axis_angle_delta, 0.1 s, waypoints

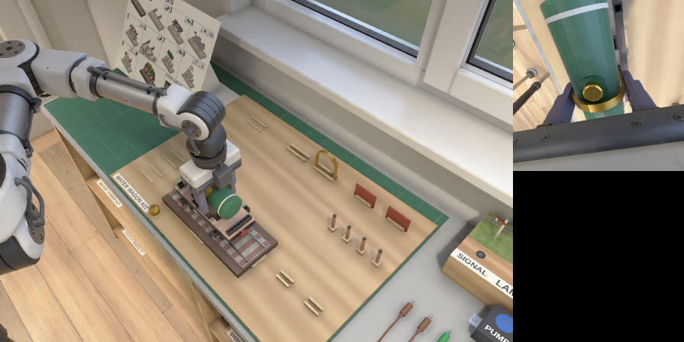R 583 -51 125, 0 0 -100, 99 -16 0, 62. Base. Camera 236 -476 817, 49 44 -75, 62 -78 -5

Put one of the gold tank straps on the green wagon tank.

position: 0.0 0.0 0.0; rotation: -0.02 -0.53 0.85 0.6; gripper: 7.3
base: 0.0 0.0 0.0
